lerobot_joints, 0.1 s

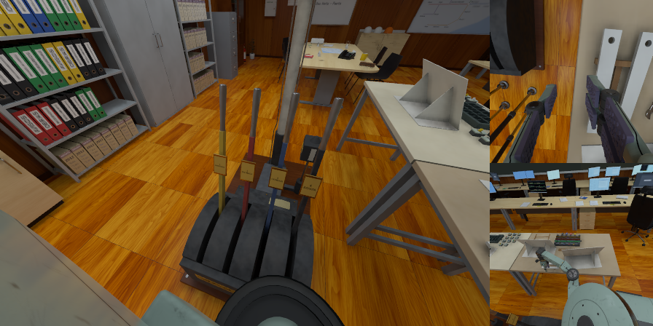R joints 83 101 -88 64 -80 98 -30, 628 -487 77, -1 2 -100, 21 -98 -2, 40. Torso joints 621. Base. Camera 230 37 515, 65 32 -68, 44 -90 0
{"j1.pos": 83.4, "j2.pos": 101.5, "j3.pos": -87.5, "j4.pos": 64.3, "j5.pos": -79.8, "j6.pos": 97.7, "j7.pos": -30.2, "grip.pos": 33, "t1.pos": 620.7, "forward.pos": 0.0, "left.pos": 0.0, "turn_left.pos": 0.0}

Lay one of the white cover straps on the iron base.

{"j1.pos": 81.1, "j2.pos": 100.5, "j3.pos": -89.2, "j4.pos": 54.8, "j5.pos": -81.7, "j6.pos": 96.5, "j7.pos": -33.3, "grip.pos": 33, "t1.pos": 620.7, "forward.pos": 0.0, "left.pos": 0.0, "turn_left.pos": 0.0}
